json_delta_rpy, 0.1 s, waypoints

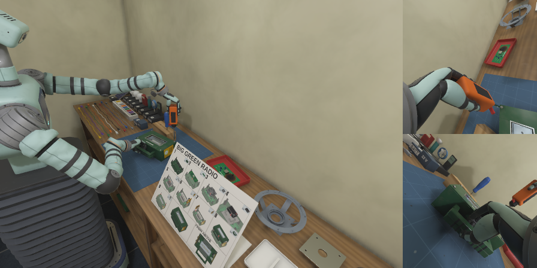R 445 23 45, 40 13 -91, 86 30 42, 14, tips 13 25 104, 17 52 105, 3 52 105. L 630 -36 270, -4 -3 -100, -91 42 3, 37, tips 5 -16 106, 23 -66 109, 0 -66 112. Base. Camera 198 -950 738, 48 71 -51, 84 -54 4

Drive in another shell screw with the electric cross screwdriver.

{"right": {"position": {"x": -0.2, "y": 0.4, "z": 0.2}, "rotation": {"roll": 0.0, "pitch": -0.3, "yaw": 0.5}, "grip": 0.01, "thumb": {"thumb_x": 1.0, "thumb_y": 12.0, "thumb_z": -3.5}, "index": {"index_x": 0.3, "index_y": -10.7, "index_z": -4.0}, "middle": {"middle_x": 0.0, "middle_y": -6.0, "middle_z": -2.5}}, "left": {"position": {"x": -1.3, "y": -1.0, "z": -4.4}, "grip": 0.28, "thumb": {"thumb_x": 4.0, "thumb_y": -35.4, "thumb_z": -9.5}, "index": {"index_x": -1.4, "index_y": 13.0, "index_z": -1.6}, "middle": {"middle_x": 1.2, "middle_y": 14.6, "middle_z": -2.6}}, "base": {"forward": 0.2, "left": -0.2, "turn_left": 0.0}}
